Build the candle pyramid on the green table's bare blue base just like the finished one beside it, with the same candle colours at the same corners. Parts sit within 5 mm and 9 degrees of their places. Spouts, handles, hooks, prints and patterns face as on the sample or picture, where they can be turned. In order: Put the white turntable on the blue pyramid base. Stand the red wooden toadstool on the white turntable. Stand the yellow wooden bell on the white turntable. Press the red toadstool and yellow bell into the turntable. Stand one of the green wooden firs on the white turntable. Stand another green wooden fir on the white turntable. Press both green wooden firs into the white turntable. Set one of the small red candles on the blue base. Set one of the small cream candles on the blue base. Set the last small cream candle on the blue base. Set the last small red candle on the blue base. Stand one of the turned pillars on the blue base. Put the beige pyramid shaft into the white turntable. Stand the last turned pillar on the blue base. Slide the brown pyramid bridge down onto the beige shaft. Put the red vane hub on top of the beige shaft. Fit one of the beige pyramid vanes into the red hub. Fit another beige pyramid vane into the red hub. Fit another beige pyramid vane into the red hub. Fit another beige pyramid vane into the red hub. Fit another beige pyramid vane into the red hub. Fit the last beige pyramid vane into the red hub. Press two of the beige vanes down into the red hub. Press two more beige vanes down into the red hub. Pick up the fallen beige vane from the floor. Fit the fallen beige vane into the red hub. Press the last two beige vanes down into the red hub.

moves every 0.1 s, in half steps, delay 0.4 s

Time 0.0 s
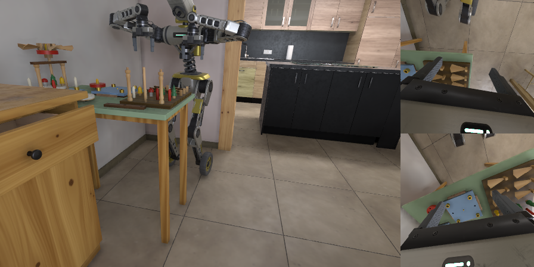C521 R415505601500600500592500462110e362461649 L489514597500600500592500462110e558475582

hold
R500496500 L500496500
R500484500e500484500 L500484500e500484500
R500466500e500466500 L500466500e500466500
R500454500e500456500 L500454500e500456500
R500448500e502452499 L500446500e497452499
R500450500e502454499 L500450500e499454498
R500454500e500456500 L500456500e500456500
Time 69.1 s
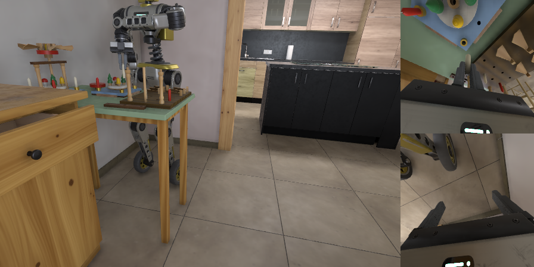C521 R374644714507600504409505541110e367517702 L397526549503598480599500517012e462468539

L433520590
L438540582
L452562564
L469574542
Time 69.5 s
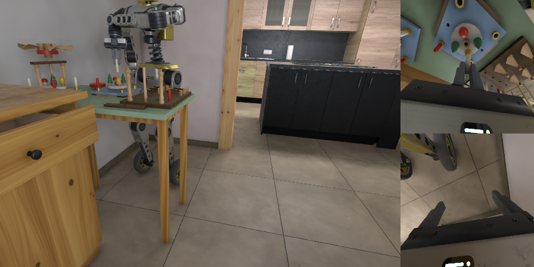C521 R374644714507600504409505541110e367517702 L382523569503598480599500517012e439470544

L486564520
L494546506
L498524501
hold
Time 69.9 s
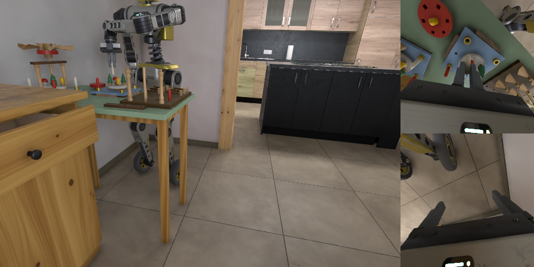C521 R374644715507600504409505541110e367517702 L371533585504598481599500517012e425477553

hold
L501504497
L501510497
L502514499
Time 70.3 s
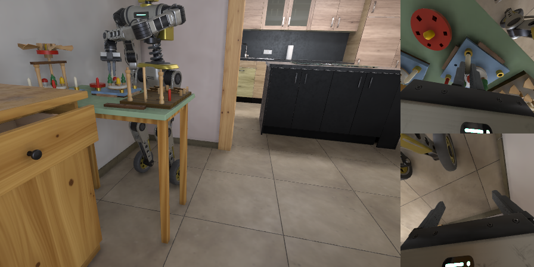C521 R374644715507600504409505541110e367517702 L369541587503598481599500517012e425480555

L502516499
L500518500
L500522500
L502528499
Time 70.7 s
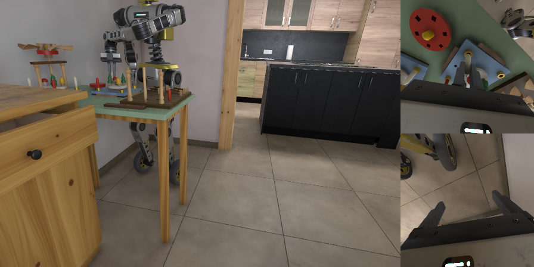C521 R374644714507600504409505541110e367517702 L369543587503598481599500517012e425480555

L503532498
L503526498
hold
hold
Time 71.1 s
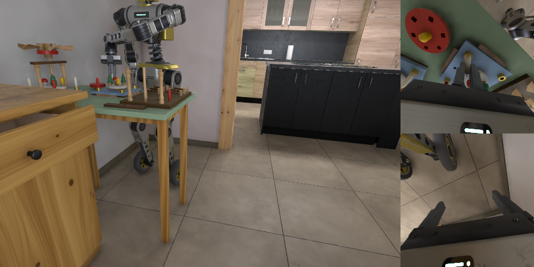C521 R374644715507600504409505541110e367517702 L369546587503598481599500517012e425482555

L502510499
L502502499502500499516
hold
hold
hold
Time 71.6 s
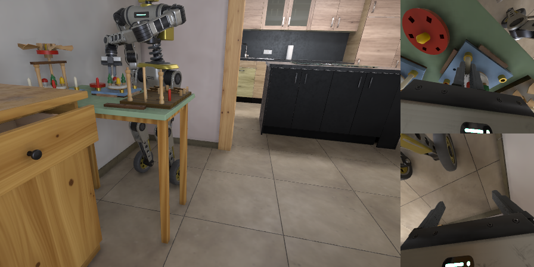C521 R374644714507600504409505541110e367518702 L369547587503598480599501517012e425482556

L498494501
L498474501
L502452499
L516434483
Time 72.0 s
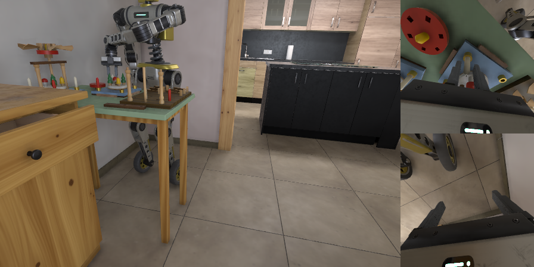C521 R374644715507600504409505541110e367517702 L370547587503598481599500517028e426482555

L530426465e533466466
L552440443e563474457
L571464424e589478453
L581484413
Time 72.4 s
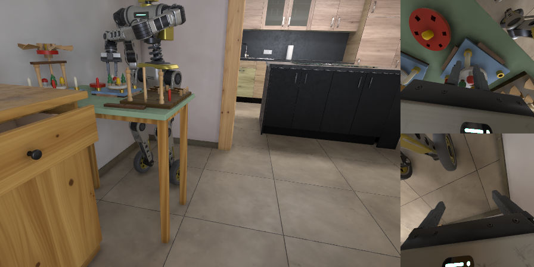C521 R374644715507600504409505541110e367517702 L371538586503598481599500516028e427478553

L582498412499500498503
L581506413
L581510413
L582514412
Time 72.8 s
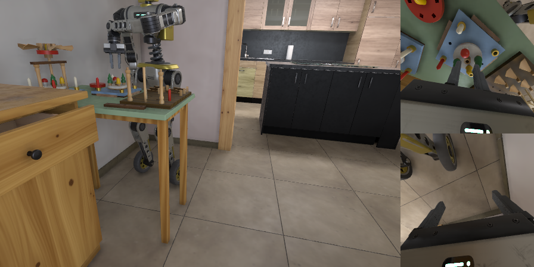C521 R374644715507600504409505541110e367517702 L385529570503598481599500516028e445472543

L582518412
L581520413
L579520414497498499500
L581520413
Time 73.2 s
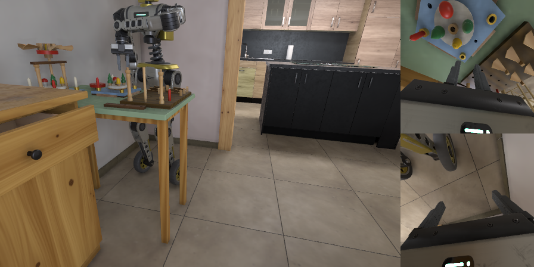C521 R374644714507600504409505541110e367517702 L402531551503598481599500516031e469469539

L580522416
L576524421
L567522429
L548520448
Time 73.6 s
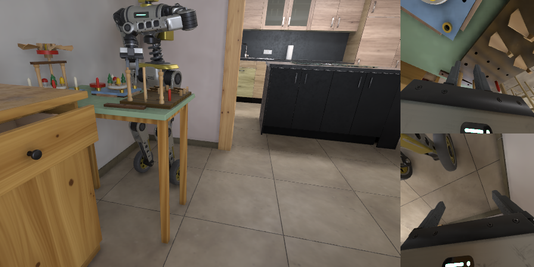C521 R374644714507600504409505541110e367517702 L420535532503598480599500517031e488467543

L530518468
L514512484
hold
hold
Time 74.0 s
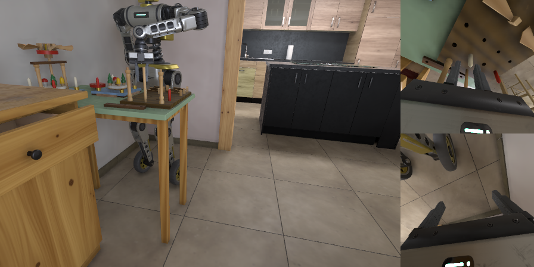C521 R374644714507600504409505541110e367517702 L434540517503598480599500517031e498466547

hold
hold
hold
L498500501
hold
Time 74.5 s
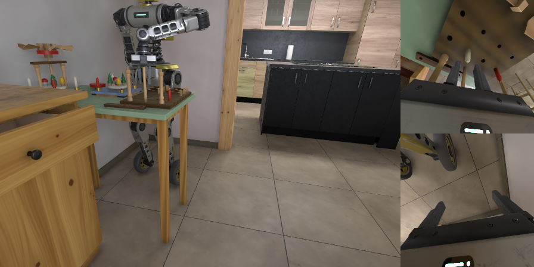C521 R374644714507600504409505541110e367517702 L435541515504598480598500517031e499466547

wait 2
L498522501
L499544503
L501548502
L500538500
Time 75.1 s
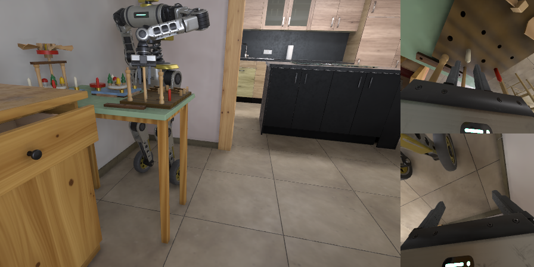C521 R374644714507600504409505541110e367517702 L435541515504598480598500517031e499466547

L500522500
L500508500
hold
L500500500500500500469
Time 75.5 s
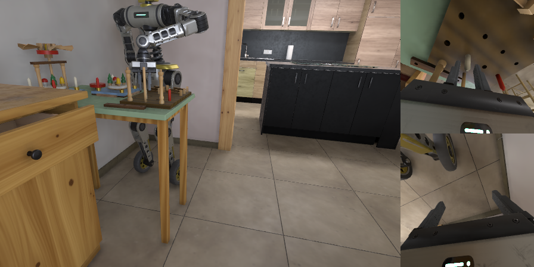C521 R374644714507600504409505541110e367517702 L435550515504598480598500517031e497470547

hold
hold
hold
hold
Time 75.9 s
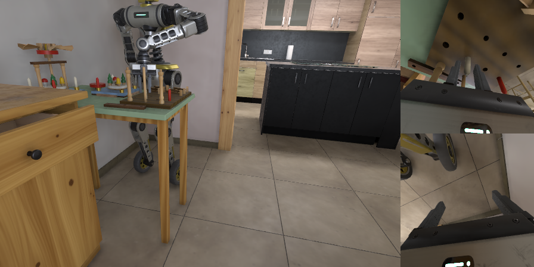C521 R374644714507600504409505541110e367517702 L435551515504598480598500517012e497470547

hold
L500478500
L500458500
L493454504500498500500
L484462512500496500500
L459470529500488500500e475492485
L436480548500482500500e449502477
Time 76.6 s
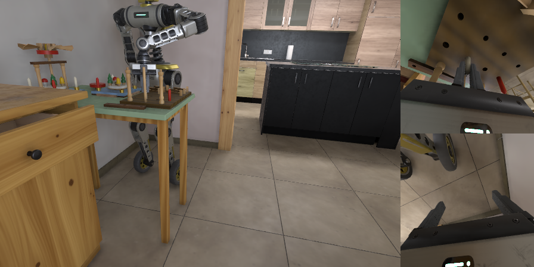C521 R374644714507600504409505541110e367517702 L435548515504598479598500517012e498469547

L418486562500478500500e431510474
L412490568500474500500
L411494566500474500500
L411498566500476500500
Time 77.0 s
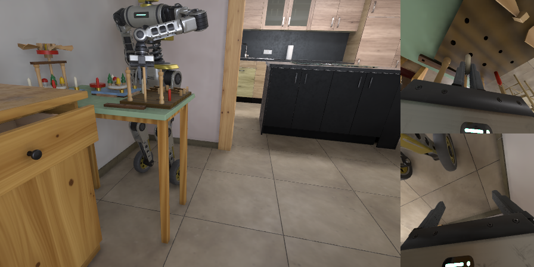C521 R374644714507600504409505541110e367517702 L429540520505598480597500524012e493467544

L418500562500476500500
L428504555500478500500
L450512537501486502500
L473516521501492502500
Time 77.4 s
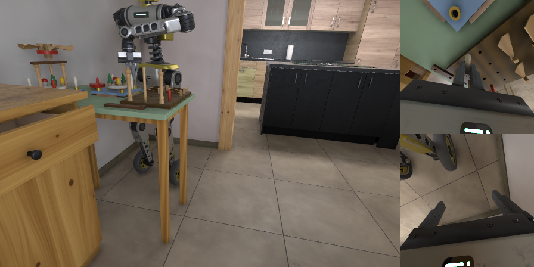C521 R374644714507600504409505541110e367518702 L410539534509598481591500541012e473471540

L489512509
hold
hold
hold
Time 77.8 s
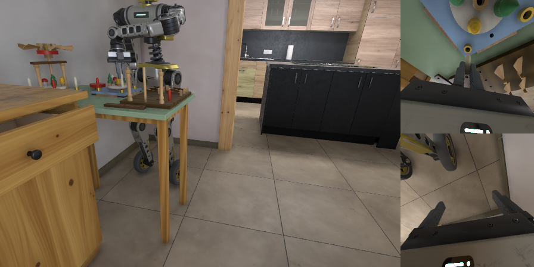C521 R374644714507600504409505541110e367518702 L397540544511598482585500553012e460475541

hold
L502504499
L502508499
L502512499
L502516499
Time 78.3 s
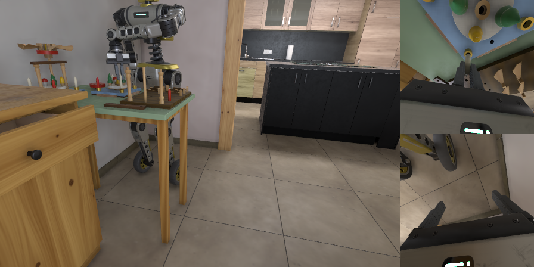C521 R374644714507600504409505541110e367517702 L396541545511598482584500554012e460476541

L500520500
L500522500
L503530501
L505530501
